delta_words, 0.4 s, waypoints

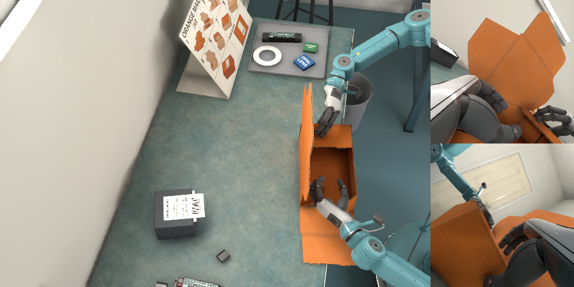R 260 1237 951, -50 70 -52, -6 -62 -78, 52, tips 15 14 125, 21 83 125, 4 79 125. L 267 1230 755, 14 10 99, 97 16 -16, 36, tips 21 -23 124, 21 -73 125, 6 -74 125. Base. Camera 2114, -4 80 59, 100 5 0

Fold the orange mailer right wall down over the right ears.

R left 4 down 11 near 1 tipaway 14 cw 3 tipleft 3 close 16t501505499i500494499m500500500 L down 11 away 1 tipaway 2 tipright 1 open 2t494501500i500500500m498500500 B500500500
